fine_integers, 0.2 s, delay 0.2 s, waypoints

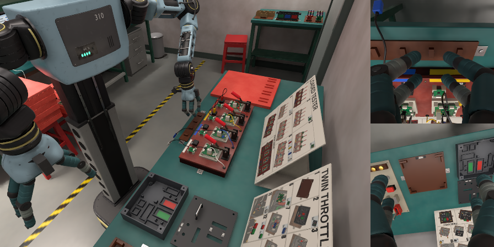R 417 -359 339, 0 0 -100, 0 100 0, 112, tips 19 -66 131, 19 66 131, -19 66 131, -19 -66 131. L 289 302 70, 18 3 -98, -17 99 0, 28, tips 18 22 131, 19 -22 131, -19 -22 131, -19 21 131. Base. Camera 787 -400 707, -48 60 -64, 81 59 -5
41732,-35861,33896,-7,-31397,-3,11170,1859,-6585,13116,1857,6569,13122,-1857,6569,13122,-1857,-6568,13122,28872,30154,6981,-2512,29514,274,2777,1815,2168,13077,1857,-2228,13085,-1857,-2230,13085,-1857,2145,13096,0,0,0

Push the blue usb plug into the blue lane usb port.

41829,-35846,33855,-6,-31406,-17,11170,1859,-6583,13116,1857,6567,13123,-1857,6567,13123,-1857,-6567,13123,27489,20436,5856,-2708,31808,8,2782,1812,2171,13074,1857,-2237,13080,-1857,-2102,13093,-1857,2078,13061,18,-48,2
